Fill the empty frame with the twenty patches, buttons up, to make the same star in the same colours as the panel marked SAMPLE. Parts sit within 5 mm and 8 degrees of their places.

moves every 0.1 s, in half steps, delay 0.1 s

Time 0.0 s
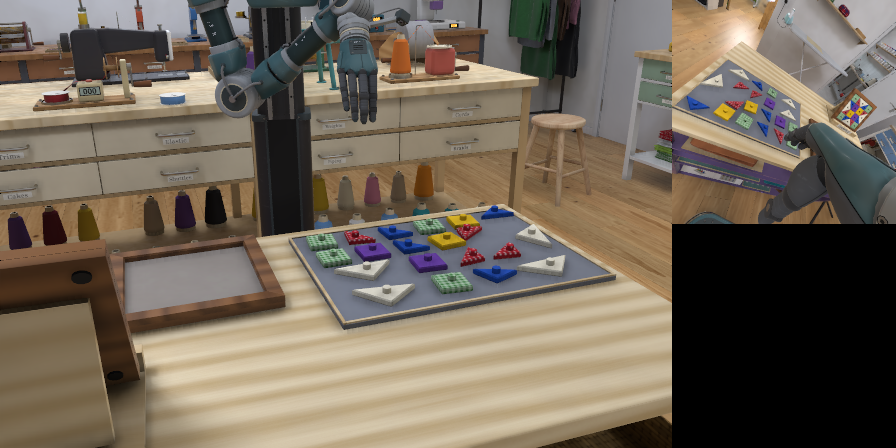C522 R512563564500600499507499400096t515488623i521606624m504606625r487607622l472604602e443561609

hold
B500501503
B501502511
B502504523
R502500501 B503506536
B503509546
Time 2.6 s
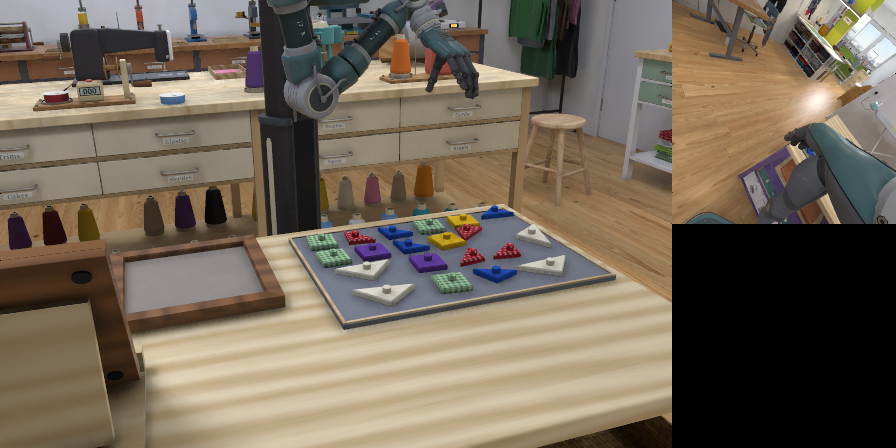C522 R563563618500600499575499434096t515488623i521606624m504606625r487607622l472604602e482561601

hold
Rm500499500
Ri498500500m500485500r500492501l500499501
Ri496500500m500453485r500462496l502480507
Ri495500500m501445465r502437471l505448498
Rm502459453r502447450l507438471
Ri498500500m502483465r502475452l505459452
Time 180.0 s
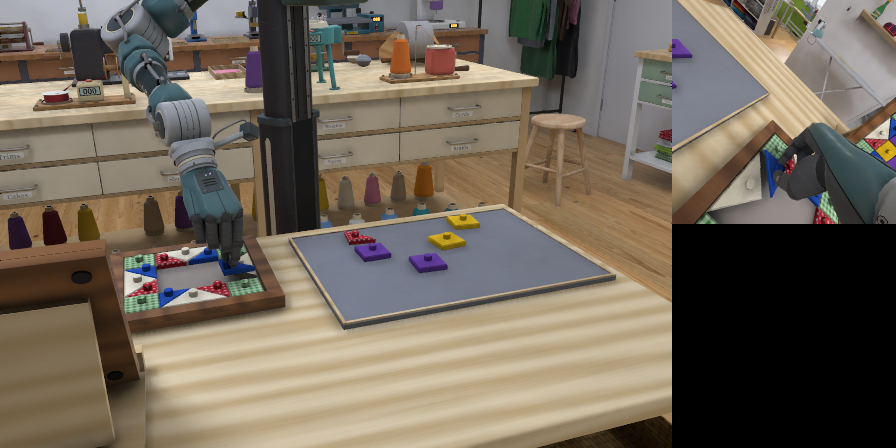C522 R451603474500600500549500413001t515536624i516558625m507545563r490542556l478542551e402526561

R499504502500506500500
R497510503500512500500
R498512504
R501512503
R504512502
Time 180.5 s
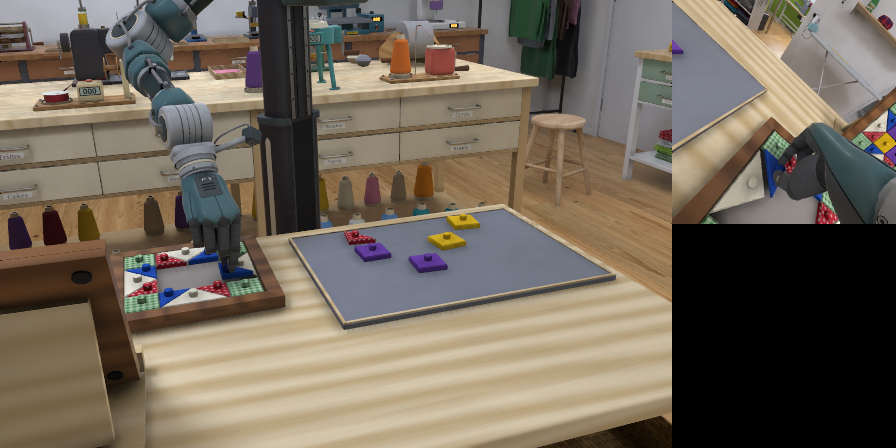C522 R451605474500600500544500410001t515536624i516558625m507545563r490542556l478542551e404528563

R506510501
R509506500
R510504502
R505504502
R504506502
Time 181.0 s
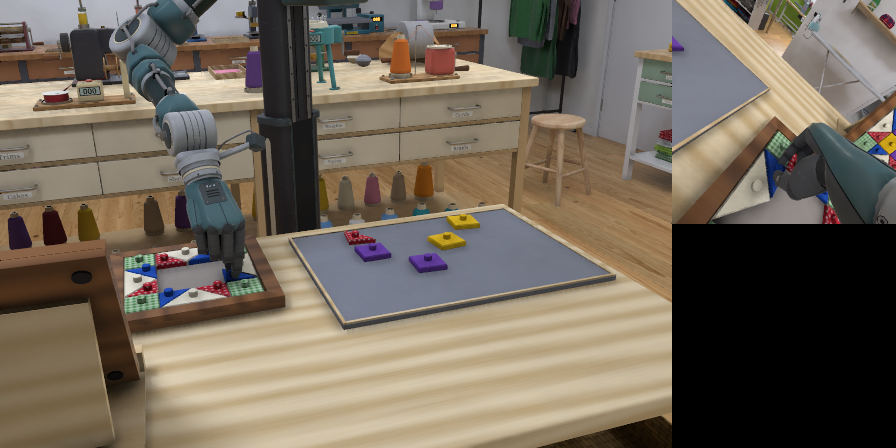C522 R452608474500600500544500410001t515536624i516558625m507545563r490542556l478542551e405530563

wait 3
Rt501506498i501493498
R502502501t500501500i500501500
Rt500499500
R501500503t500499500i500502500
Rt500498500i500502500
R502498501t500498500
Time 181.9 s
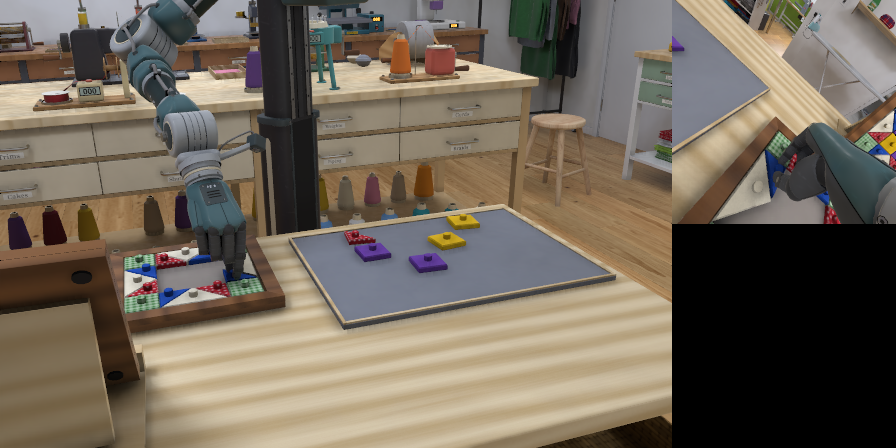C522 R452608474500600500544500410003t514534624i516560625m507545563r490542556l478542551e405530563

R502494501
R502488501t500498500
R501482503m500500502r500498502l500499501
R504478506t501499500i500501500m500500504r500498506l501498505
R519478517500496500500t501499500m500499504l500499503
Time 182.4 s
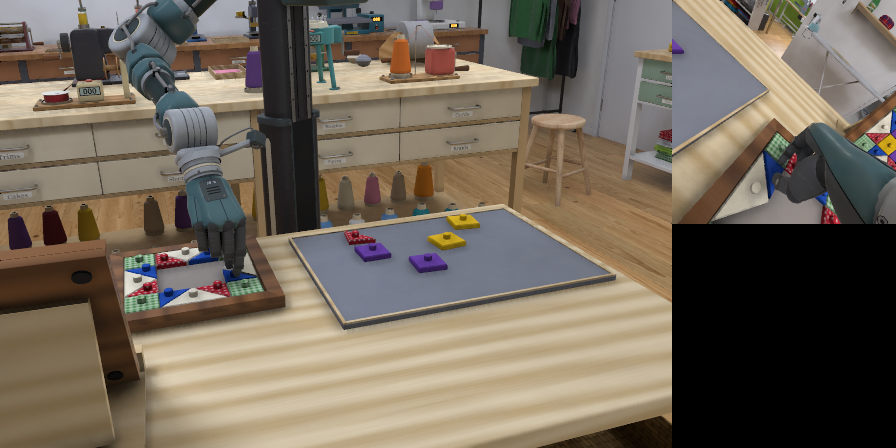C522 R452606474500600500544500410006t514532624i516562625m507545563r490542556l478542551e405529563

R540482533500488500500i499501500m499499507l501499505
R567486556500480500500r500500502l501499504
R590490574500472500500m500501504r500500502l501499504
R601494583500468500500m500500502r500500502l500500502
R603498584500468500500m500500502r500500502
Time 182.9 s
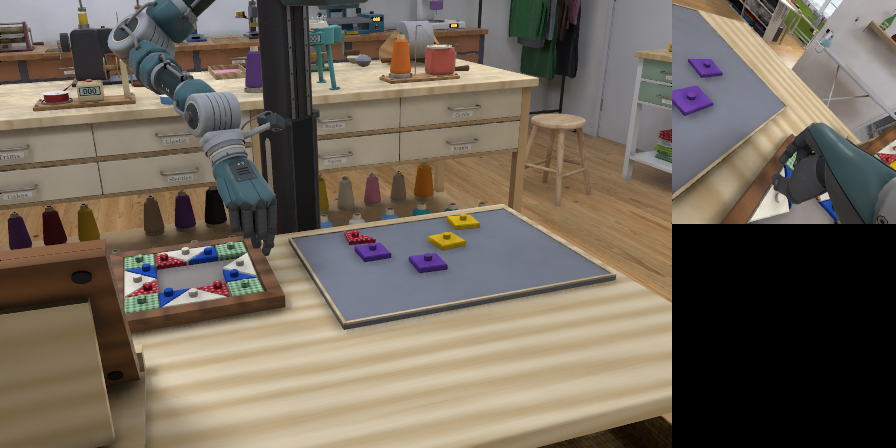C522 R465601484500600500556500417007t515531624i515563625m506544572r490540563l479539558e404529566

R604500582500470500500r500500502l500500501
R602504582500470500500m500500502
R592508575500472500500
R579510565500476500500
R560510548500482500500
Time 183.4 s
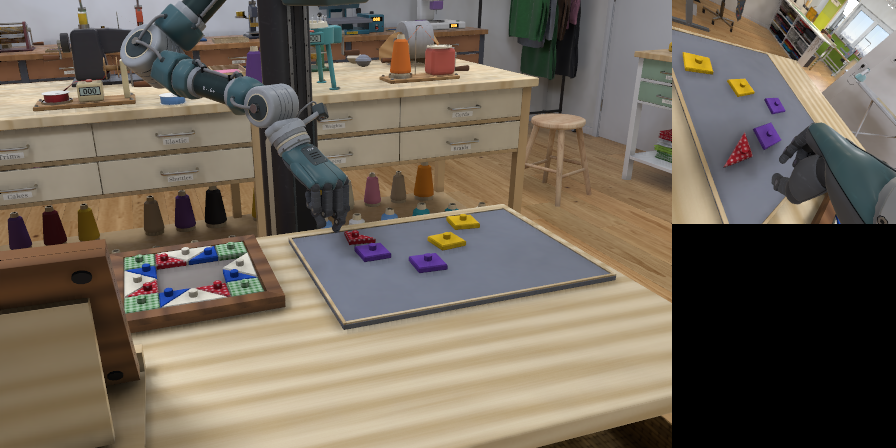C522 R492602505500600500577500436007t515531624i515563625m506543574r490540566l478539560e409536567

R540508533500486500500
R522508519
R511506509501496498500
R502506505
hold
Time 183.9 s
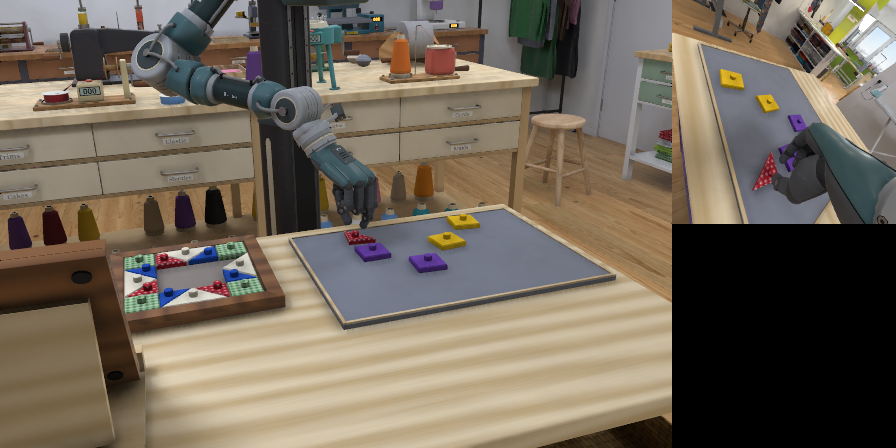C522 R502604513500600500583500445007t515531624i515563625m506543574r490540566l478539560e413539567

hold
R502500501
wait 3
R502504501
R502510501
R502512501
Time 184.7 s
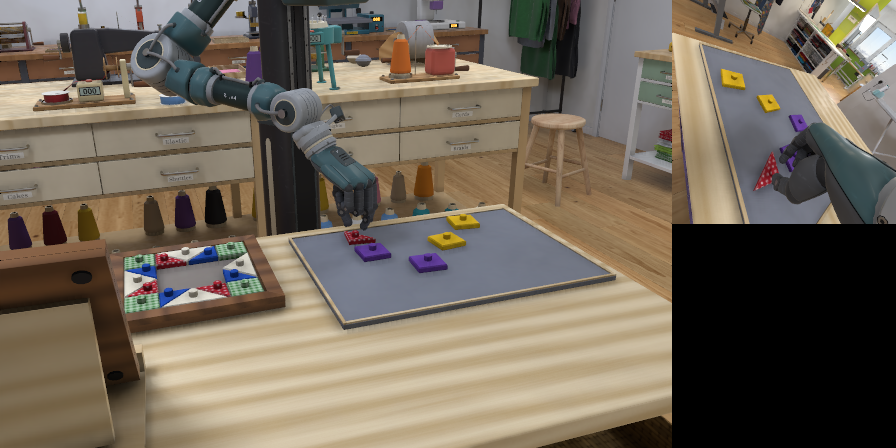C522 R502605513500600500583500445007t515531624i515563625m506543574r490540566l478539560e413539566

R502512501
R502510501
R502506501
R502502501
hold
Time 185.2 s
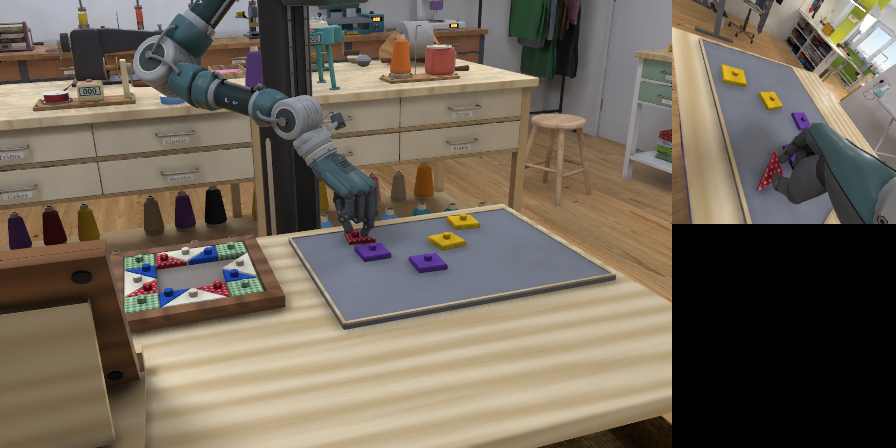C522 R502608513500600500583500445007t515531624i515563625m506543574r490540566l478539560e414540567

Rt500499501
hold
Rt500499500i500498500
Ri501496500
Ri501495500
Ri500495500
Ri500496500
Ri500495500
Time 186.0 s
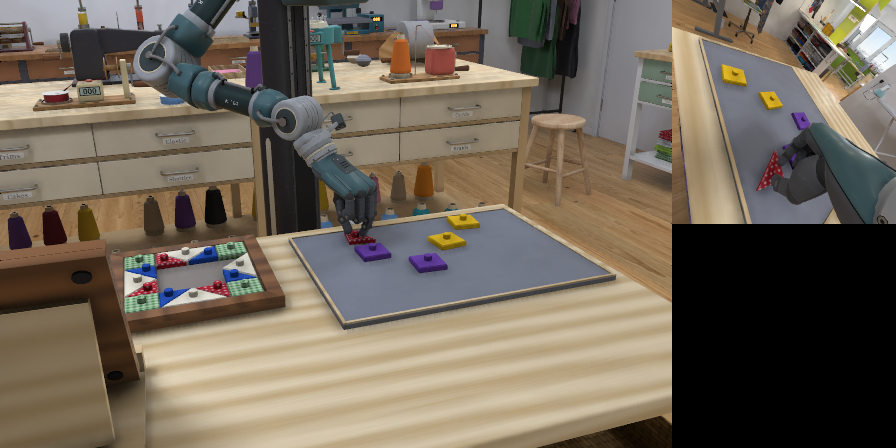C522 R502608513500600500583500445006t515530624i516558625m506544574r490540566l478539560e414540567

Ri501495500
Ri501495500
Rt501504499i501496498m500500499
Rt501510498i501492496m500500497r500500498l501500498
Rt501515496i502488494r500500497
